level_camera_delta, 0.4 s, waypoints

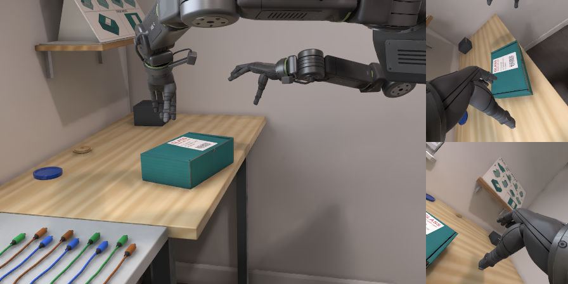R 80 244 1375, -57 77 30, -67 -64 38, 81, tips 13 -10 103, 18 88 105, 3 90 105, -10 90 102, -23 88 86. L -110 262 1132, -1 98 -17, -3 -17 -98, 81, tips 13 11 103, 18 -88 104, 4 -89 105, -11 -90 102, -24 -87 86. Base. Camera 1221, -1 28 96, 100 3 0

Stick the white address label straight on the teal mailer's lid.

R500500500t500500500i500502500m500500500r500500500l500499501 L563542549500499500500t500499500i500498500m500501500r500500500l500499499 B500500500
